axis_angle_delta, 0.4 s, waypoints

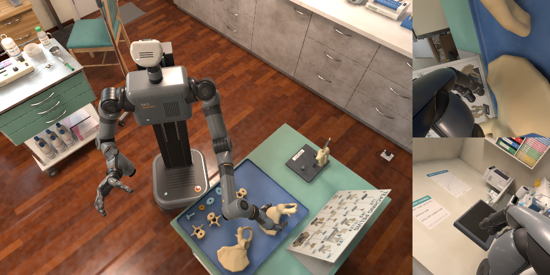R 572 -192 396, 81 56 17, 54 -83 17, 96, tips 17 -13 122, 29 106 123, 6 107 125, -18 107 121. L 630 451 90, -42 78 -47, -91 -32 28, 80, tips 17 1 123, 28 -95 125, 6 -95 125, -17 -95 121. Base. Camera 1037 110 1389, -57 6 -82, 15 99 -3

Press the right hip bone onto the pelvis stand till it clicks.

right position: 0.0 0.1 0.0
left position: -2.7 4.9 -3.0; rotation: 0.46 -0.51 -0.73 0.6; gripper: 7.9; thumb: 0.0 0.0 0.0; index: 0.0 0.0 0.0; middle: 0.0 0.0 0.0; ring: 0.0 0.0 0.0
base: 0.0 0.0 0.0
